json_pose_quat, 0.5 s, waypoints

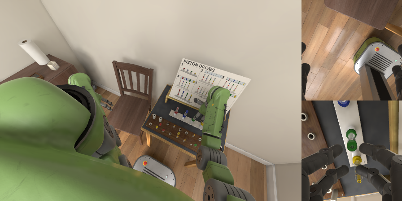R 545 -112 129, 0 0 -100, 98 -19 0, 22, tips 18 -20 146, 18 19 146, -18 13 146, -18 -13 146. L 259 504 185, 0 0 -100, 51 -86 0, 126, tips 18 74 147, 18 -74 147, -18 -74 147, -18 74 147. Base. Camera 95 34 827, 49 26 -84, 47 -88 0
{"right": {"position": [0.545, -0.112, 0.129], "rotation": [0.001, -0.771, -0.637, -0.002], "gripper": 0.022, "thumb": [0.018, -0.020, 0.146], "index": [0.018, 0.019, 0.146], "middle": [-0.018, 0.013, 0.146], "ring": [-0.018, -0.013, 0.146]}, "left": {"position": [0.259, 0.504, 0.185], "rotation": [0.001, 0.965, 0.262, 0.001], "gripper": 0.126, "thumb": [0.018, 0.074, 0.147], "index": [0.018, -0.074, 0.147], "middle": [-0.018, -0.074, 0.147], "ring": [-0.018, 0.074, 0.147]}, "base": [0.000, 0.000, 0.000]}

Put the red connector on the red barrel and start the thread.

{"right": {"position": [0.534, -0.079, 0.152], "rotation": [0.002, -0.345, -0.939, -0.001], "gripper": 0.024, "thumb": [0.019, -0.020, 0.146], "index": [0.018, 0.021, 0.146], "middle": [-0.018, 0.019, 0.146], "ring": [-0.018, -0.019, 0.146]}}
